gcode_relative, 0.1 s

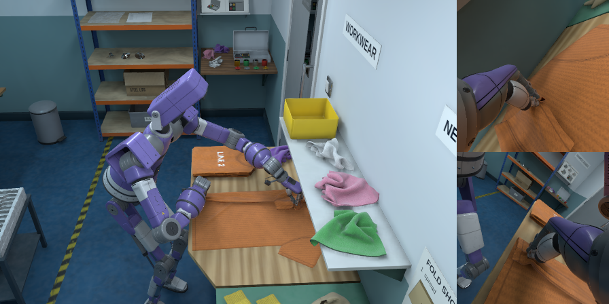R 209 104 822, -8 16 -98, -42 89 18, 0, tips 14 41 124, 21 48 125, 3 47 125, -13 47 122. L 679 207 849, 16 8 -98, -99 5 -16, 0, tips 15 -40 125, 22 -52 126, 4 -45 124, -13 -47 122. Base. Camera 932 -1293 2141, -31 77 -56, 92 38 1

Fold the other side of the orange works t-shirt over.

T1 G91 G1 X0.9 Y-2.0 Z-2.4
T2 G91 G1 X1.9 Y-4.4 Z-7.2 A0.4 B0.6 C-0.7 S0.0
